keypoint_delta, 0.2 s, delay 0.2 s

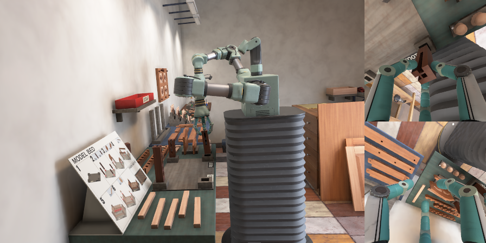R 110 166 1921, 0 100 0, -12 0 -99, 52, tips 0 -34 147, 29 17 147, -29 17 147. L 99 340 1539, 9 99 -11, 13 10 99, 33, tips 0 21 146, 22 -14 146, -22 -13 146. Base. Camera 506, -1 17 98, 100 8 0

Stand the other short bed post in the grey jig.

R500500500501500505500500496t500500500i500500500m500500500 L499504501500498482503500511t500493497i485505494m516505494 B500500500
